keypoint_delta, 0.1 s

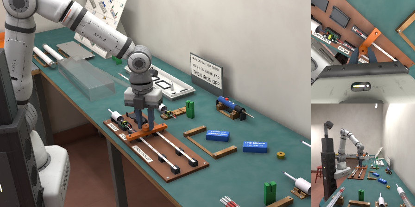R -89 707 1314, -1 100 0, 95 0 -32, 26. Base. Camera 761, -4 43 90, 100 8 0

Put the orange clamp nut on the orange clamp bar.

R500501501529500500469500500 B500500500
